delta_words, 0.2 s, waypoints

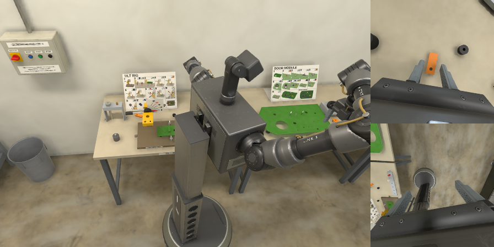R 639 689 663, 0 100 0, 39 0 -92, 110. L 205 1302 1455, 30 87 -40, -80 0 -60, 40. Base. Camera 1341, 2 71 70, 100 -3 0

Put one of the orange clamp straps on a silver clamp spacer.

R right 0 L right 1 down 17 near 1 tipaway 0 B500500500
